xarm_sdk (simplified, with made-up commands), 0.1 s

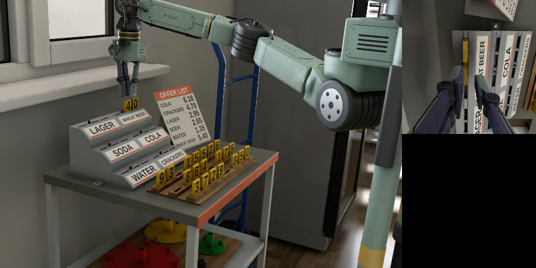R 888 -12 197, 0 0 -100, -99 -17 0, 16. Base. Camera -98 968 485, 57 -77 -28, -80 -60 5
arm.set_servo_cartesian([887.7, -12.2, 196.6, 179.9, 0.0, -80.1])
arm.set_gripper_position(113)
base.move(0.0, 0.0, 0.0)

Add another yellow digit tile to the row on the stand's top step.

arm.set_servo_cartesian([859.2, -33.7, 203.5, 179.9, 0.1, -80.2])
